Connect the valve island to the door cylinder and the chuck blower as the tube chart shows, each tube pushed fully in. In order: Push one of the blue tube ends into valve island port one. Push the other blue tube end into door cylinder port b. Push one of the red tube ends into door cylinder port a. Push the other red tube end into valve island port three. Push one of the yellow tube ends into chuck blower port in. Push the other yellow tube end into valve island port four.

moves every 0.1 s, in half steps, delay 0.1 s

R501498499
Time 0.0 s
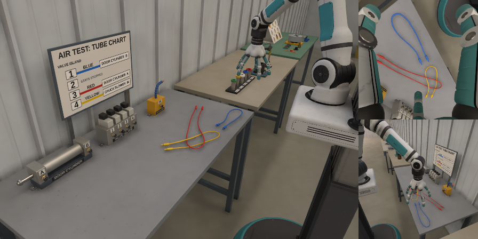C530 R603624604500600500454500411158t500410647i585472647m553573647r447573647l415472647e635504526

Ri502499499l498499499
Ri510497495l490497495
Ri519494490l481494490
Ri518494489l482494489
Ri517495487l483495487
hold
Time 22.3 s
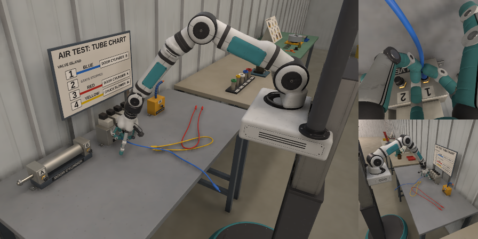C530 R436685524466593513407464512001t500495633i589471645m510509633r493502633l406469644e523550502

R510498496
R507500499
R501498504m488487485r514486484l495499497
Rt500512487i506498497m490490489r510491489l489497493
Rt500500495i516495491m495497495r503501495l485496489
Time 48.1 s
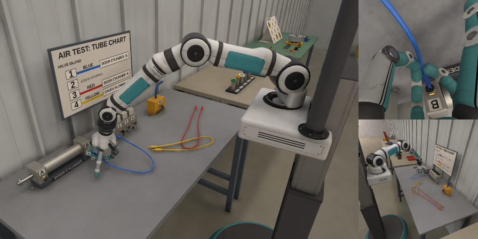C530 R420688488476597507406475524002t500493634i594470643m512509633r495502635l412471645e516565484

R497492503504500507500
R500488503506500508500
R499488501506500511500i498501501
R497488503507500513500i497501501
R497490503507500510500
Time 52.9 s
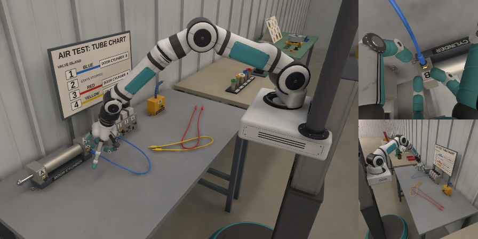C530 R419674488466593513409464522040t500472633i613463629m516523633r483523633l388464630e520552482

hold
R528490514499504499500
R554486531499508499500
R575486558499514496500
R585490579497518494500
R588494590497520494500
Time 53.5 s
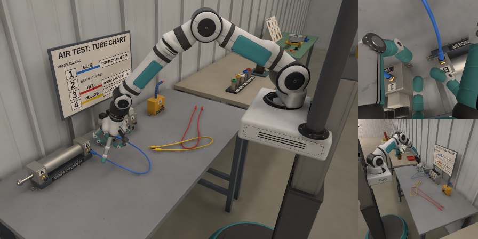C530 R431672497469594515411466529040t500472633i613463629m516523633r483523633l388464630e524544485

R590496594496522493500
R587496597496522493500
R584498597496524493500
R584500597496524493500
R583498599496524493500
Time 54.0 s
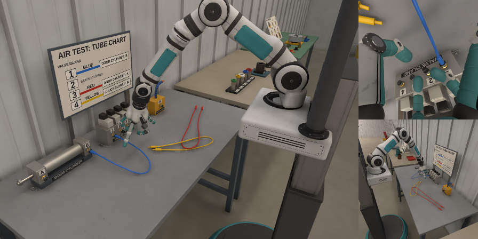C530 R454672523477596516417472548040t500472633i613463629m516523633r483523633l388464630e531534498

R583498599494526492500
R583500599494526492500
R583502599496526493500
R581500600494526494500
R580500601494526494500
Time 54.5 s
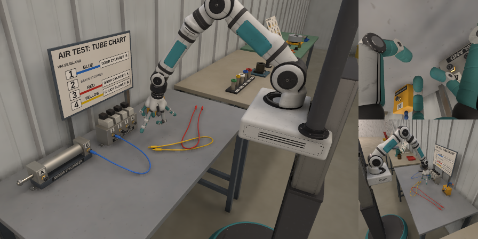C530 R475673550487598515429480568040t500472633i613463629m516523633r483523633l388464630e539530512

R581502600493526496500
R581502600493526496500
R580502601493528496500
R580504601493526496500
R581506600493524496500
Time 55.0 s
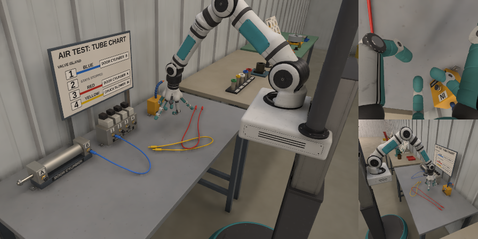C530 R496673577494599510448488584040t500472633i613463629m516523633r483523633l388464630e548531528

R580504601493524496500
R578504600493524496500
R578506600494522497500
R578508600494522497500
R577510599496520499500
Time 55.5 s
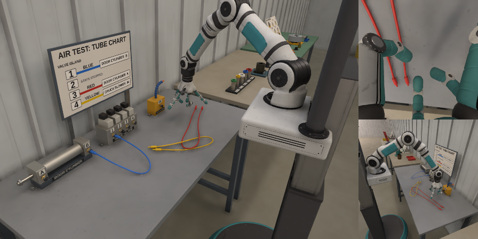C530 R516676605499600504467496594040t500472633i613463629m516523633r483523633l388464630e557538544

R573512592496518499500
R558514572497514500500
R538514549497510500500
R519508524
hold
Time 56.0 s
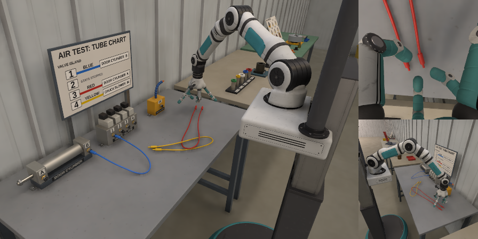C530 R531679625500600499480501598040t500472633i613463629m516523633r483523633l388464630e566549556

R501496499
hold
hold
hold
R499498496
R497498494
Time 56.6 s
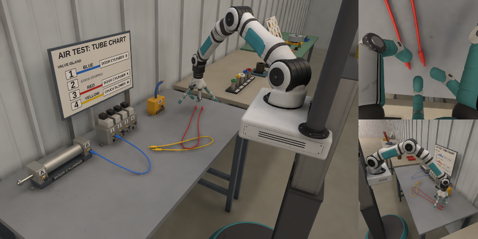C530 R531680625500600499480500598040t500472633i613463629m516523633r483523633l388464630e566549557

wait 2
R501498499
hold
R504512496
R507536490
R508556489
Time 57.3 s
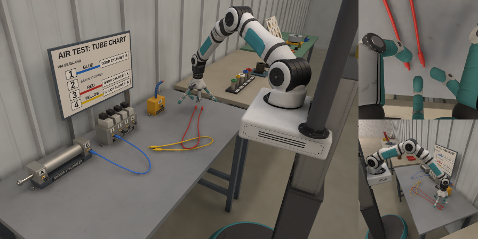C530 R531681625500600500480500598040t500472633i613463629m516523633r483523633l388464630e566550557

R507562490
R504552493
R501538496503498500500
R503522497
R503508497500500500500
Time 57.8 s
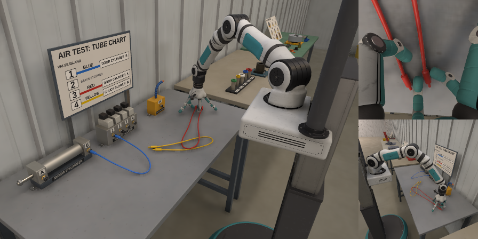C530 R532695623500600500479500598040t500472633i613463629m516523633r483523633l388464630e564558560

R501500499
hold
hold
R500500497
R500502497500498500500t500503500m499498500r502498500l499500499
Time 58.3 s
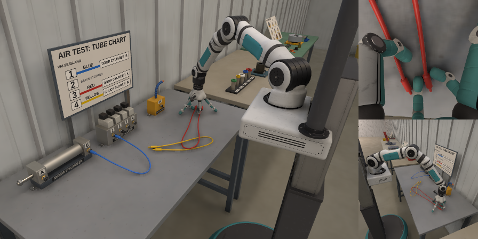C530 R532696623500600500479500598040t500472633i613463629m516523633r483523633l388464630e564560560

R501502499t500506500m497496500r504496500
Rm497496500
Rt500505500m497496500r503496500
Rt500504500m497496500r503496500
Rt500504500m497496500r503496500
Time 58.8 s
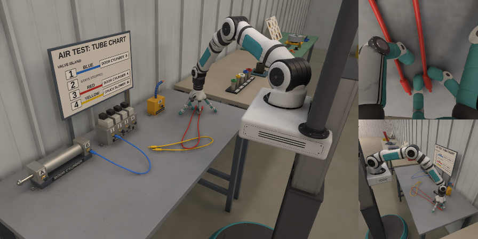C530 R532697623500600500478500598029t500478633i613463629m513519633r487519633l389464631e564560560

Rt500504500m497496500r503496500
Rt500505500m497496500r503496500
Rt500505500m496496500r504496500
Rt500505500m496496499r504496499
Rt500505500m495496499r505496499
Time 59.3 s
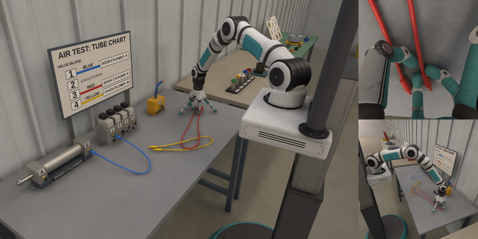C530 R532697623500600500478500598018t500486633i613463629m512514634r488514634l389464631e564560560

Rt500505500m495496499r505496499
Rt500505500m494496499r506496499
Rt500506500m494495499r506496499
Rt500506499r507496498
Rt500506499m496499498r507495498
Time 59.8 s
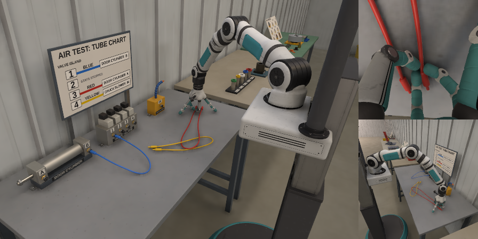C530 R532696623500600500478500598009t500492634i613463629m511511635r489510635l389464631e564560560

Rt500501498r508495498
Rr509495499
R501504496r508496500
Rr508496499
Rm496499498
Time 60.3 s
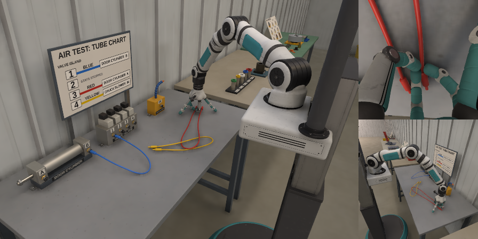C530 R532696623500600500478500598004t500493633i613463629m511511635r493503635l389464631e564560560

Rt500505496m494496495r506498496
Rt500512489i497501502m490491490r510492490l501500501
Rt500518482i494502505m486486484r514488483l504501503
Rt500519482i494502505m486485484r514487483l506502505
R501496496t500518482i494502505l506502505
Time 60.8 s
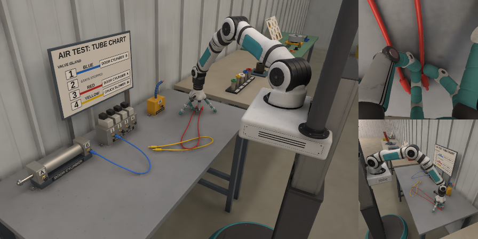C530 R532697623500600500478500598002t500494632i609464632m510510633r494502633l391465633e564560560

R501490496i494502505l506502505
R501476499t500516484i494502505m488486486r514488485l506502505
R501462499t500513488i494502504m490489489r512491489l505502504
R501452499t500510491i494502504m492492492r510494492l504501503
R501450496t500509492i494502504m493493493r510495493
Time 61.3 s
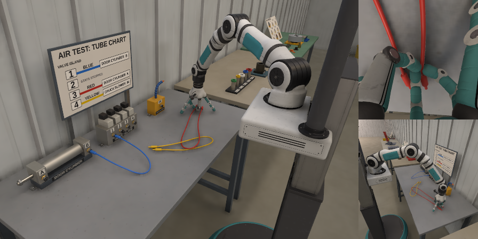C530 R532692623500600500478500598002t500495632i601467639m510510633r493502633l399467639e565557559

R501466499i494502504
Rt500509492
R501498499i498501501
Rl499500499
R499498493
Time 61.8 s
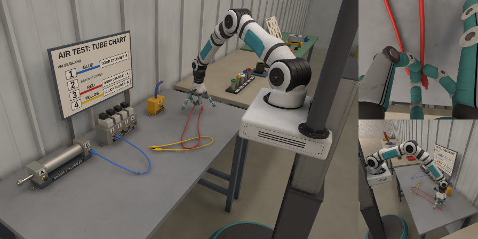C530 R532686623500600500478500598002t500494633i594470644m510511633r493502633l401468641e565552558

R493498470501502501500i499500500
R484498442501506501500
R475496414500514500500i498501501
R468496396500518500500i497501501
R465498387500520500500t500510491m492492492r510494492
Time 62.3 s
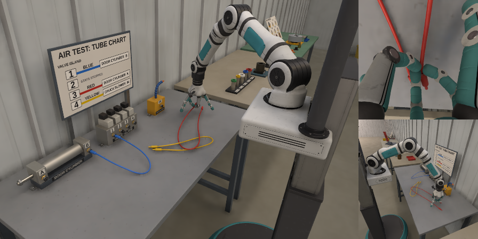C530 R529686612500600500483500599002t500494633i592470644m510511633r493502633l404469643e563546553

R463498387500520500500t500511489m491490490r511492490
R457498393500520500500t500513488m490489489r512491489
R451498396497518500500t500515486m489487487r513490487
R447496397497518500500t500516484m488486486r514488485
R441496400500518500500t500518482m487485484r515487483
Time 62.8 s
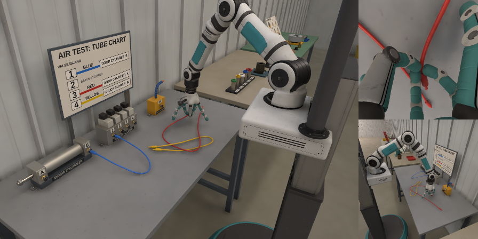C530 R518686583500600500502500600002t500495633i589471645m510510633r493502633l404469643e554537541

R439492400504518499500
R439490400506518497500
R440486401506516497500
R443484407507514496500
R456484425506510494500
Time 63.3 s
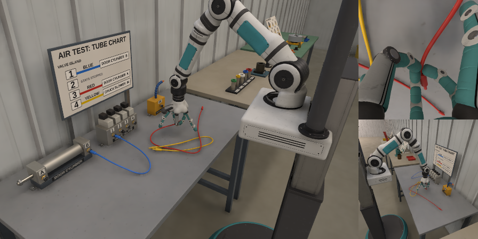C530 R502684556503600504518495598002t500495632i589471645m509510633r493501633l404469643e543533524

R469486446506504494500
R484492473t500516484i499500501m488486486r515488485
Rt500515486m489488487r514489487l496499498
Rt500511490i496501502m491490491r512492491l498499498
Rt500508492i497501501m493493493r510495493
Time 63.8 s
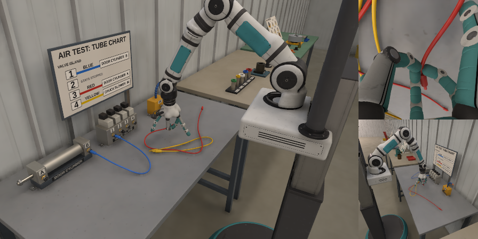C530 R495681543507599509522490597002t500495632i589471645m509510633r493501633l404469643e539532515

Ri499500500
Rt500509492i501500499l504501502
Rl505502503
R503500503i502500499
Rl503501502
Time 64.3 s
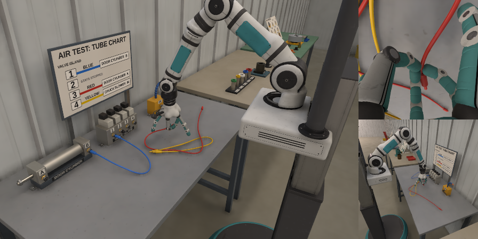C530 R495681544506599508522490597002t500494633i587472646m510510634r493502633l406469643e539532515

hold
Rl501500500
Rl500500499
hold
Rl502501501
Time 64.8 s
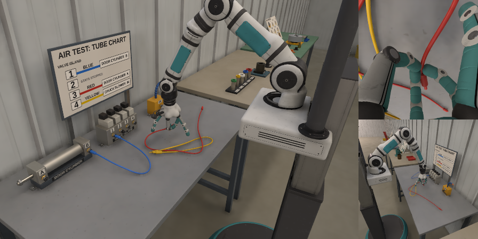C530 R495682544506599508522491597002t500494633i588472645m510510634r493502633l409471645e539532515

R499494493501502499500
R484488470503504497500
R467476445508504494500
R453454428517496489500m492492492r511494493
R443436424523484483500t500510491i501499500r511493492
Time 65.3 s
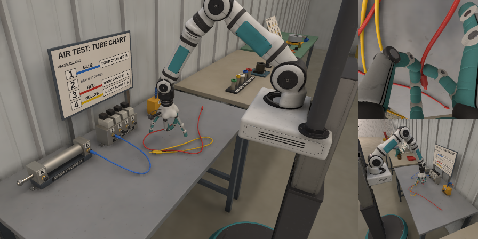C530 R492679538509599511524487596002t500494633i588472645m510510634r493502634l411471645e537531510

R442420434530464481500t500511490m491491491r512493491
R446416447532446481500t500510491i499500500r511493492
R453422451530436487500t500509492m492492492r510494493l501500500
R459434451521432493500t500511490m491491491r512493491
R466448449514430497500t500510491m492492492r511494492
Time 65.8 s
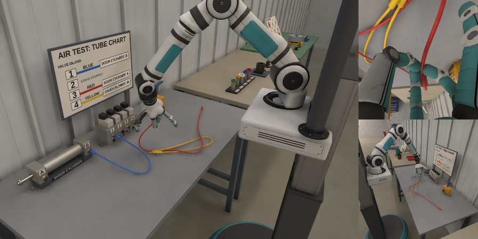C530 R475658520510590543479459589002t500494633i588471645m510510634r493501634l412472646e538524487

R471460449507428499500
R474466452503426500500t500512489i501500500m491490490r512492490l499500500
R477470455501426501500t500514487m489488488r513490488
R477476455500426503500t500516485m489487486r514489486
R474482449499426501500t500517483m488486485r515488484
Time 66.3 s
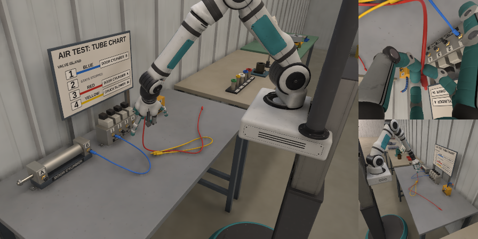C530 R467649508482587546432455558002t500495633i589471645m510510634r493501634l411471645e546517482

R470492439499428499500t500518482m487485484r516487483
R470504431496432496500
R484524428490446490500
R498540431487460485500
R507550431487468479500
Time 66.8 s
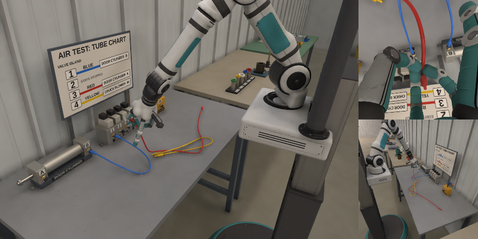C530 R460649490462589524409459508002t500495632i589471645m509511633r493501633l411472646e549515480

R511560432486476475500
R512566433486482472500
R512580436484494468500
R511590441484506465500
R511580455486512469500
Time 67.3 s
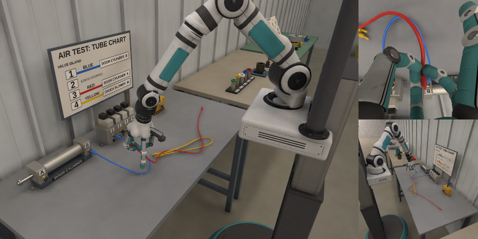C530 R462667472482598507402482494002t500495633i589471645m509511633r493501633l411472646e538526476

R510560473489514477500
R507532487493510487500
R506510497496504496500t500515485i499500501m489487486r514489486l501500500
Rt500512489i496501502m491489490r512492490l503501501
Rt500508493m493492493r510494494
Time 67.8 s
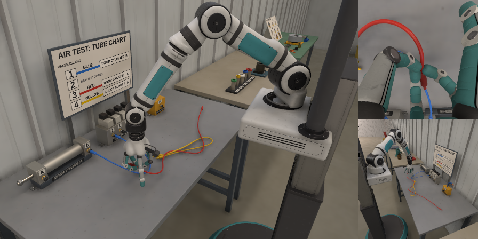C530 R464681464501600500400501503002t500495633i589471645m509511633r493501633l411472646e528538474

Rt500509492i499500500l501500500
Ri501499499r511494493l499499500
Ri502499499l498499499
Ri502499499 B500501500
B502510497
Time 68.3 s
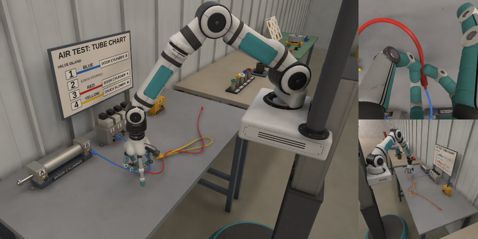C530 R464681464500600500400500504002t500494633i587471646m510511634r493501634l412471646e528538474

B505524492
Rl499500500 B509539487
Ri501500500 B511549485
B512554483
B512551484
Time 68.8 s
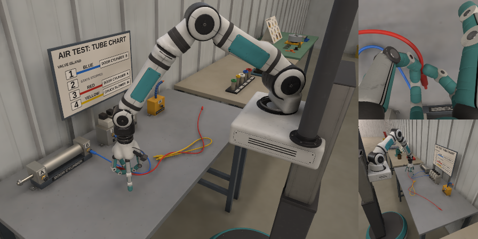C530 R452681456500600500400500507003t500494633i589471645m510511634r493502634l411471645e518539465

B510543486
B507530490
B503515495
hold
hold
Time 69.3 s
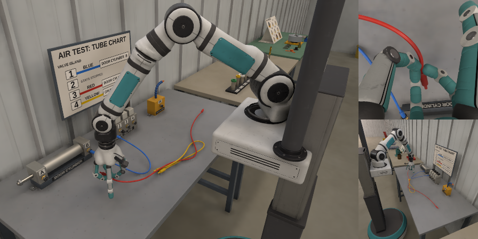C530 R440681449500600500401500511003t500494633i589471645m510511634r493502634l411471645e505538454

hold
hold
hold
hold
hold
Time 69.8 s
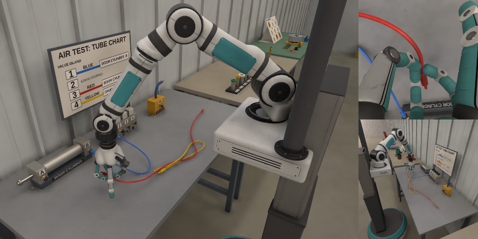C530 R441681449500600500401500511003t500494633i589471645m510511634r493502634l411471645e505538454

hold
hold
R479500485
R453504468
R428506455500502500500
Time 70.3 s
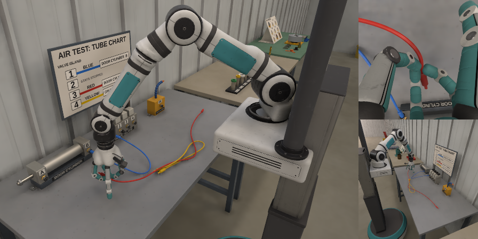C530 R438681447500600500401500511003t500494633i589471645m510511634r493502634l411471645e504540453

R409506449
R402506451500502500500
R404506458
R422502478500502503500t500511489m491490490r512492491
R444500495t500513488m490489489r513491489
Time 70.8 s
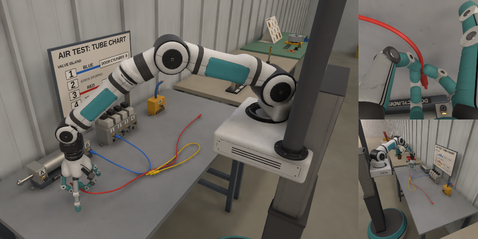C530 R413683435501600500401501513003t500494633i589471645m510511634r493501634l411471645e496559447

R472496502t500515486m489488487r514490487
Rt500512489i498501501m491490490r512492491l502500500
Rt500509492m492492492r511494493
Ri499500500l501500500
Rl499500500
